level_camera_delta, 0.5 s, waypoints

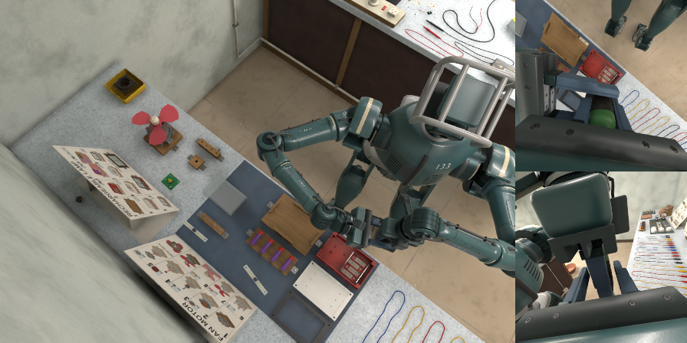R 384 1065 251, 95 21 -24, -25 -1 -97, 45. L 377 1083 251, -15 99 4, 96 15 -25, 29. Base. Camera 1422, 0 92 40, 100 0 0

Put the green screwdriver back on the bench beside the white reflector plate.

R500500500500500500455 L500500500500500500472 B500500500
